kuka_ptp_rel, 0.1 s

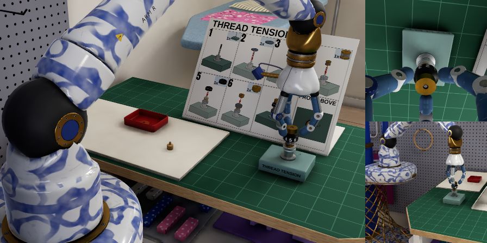R joints 10 48 -19 73 17 61 -7, 590 -206 108, 0 0 -100, 91 -41 0, 35, tips 0 -26 147, 22 13 146, -22 13 146. Torso joints 444. Base. Camera -349 -438 551, 80 43 -42, 49 -87 2

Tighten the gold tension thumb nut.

PTP_REL {A1 1.62, A2 -0.29, A3 2.70, A4 -0.02, A5 -2.28, A6 -0.28, A7 -10.52}
GRIP(35.6)
